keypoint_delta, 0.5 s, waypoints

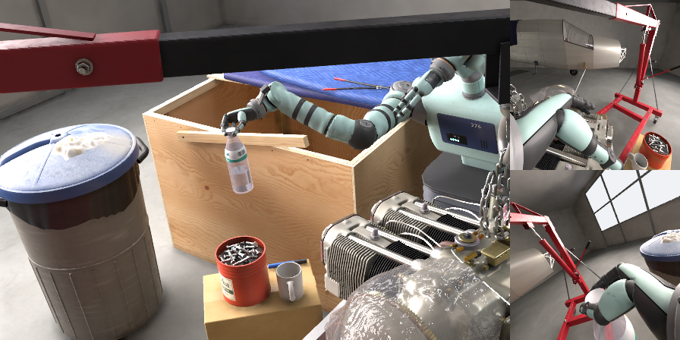R -178 786 1667, -27 32 -91, -96 0 29, 8, tips 14 22 103, 15 46 103, 5 39 51. L 290 679 1497, -66 70 25, 37 1 93, 81, tips 13 10 103, 18 -89 104, 3 -89 105. Camera 1873, -6 48 87, 99 13 0

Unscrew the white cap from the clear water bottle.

R498471498492502502508502498t501546470i508462467m500499502 L495470495502498502502502502t500500500
